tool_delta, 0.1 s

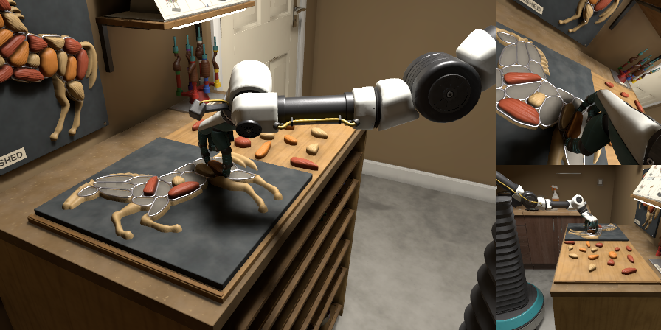R -74 419 783, 0 100 0, -61 0 79, 37, tips 14 11 124, 15 81 125, 7 45 64, -10 42 57, -22 41 52. Base. Camera 471, -1 47 88, 100 1 0

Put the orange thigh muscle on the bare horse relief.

R500500501500500500497t500501500i500500500m500500500r500499500l501499501 B500500500
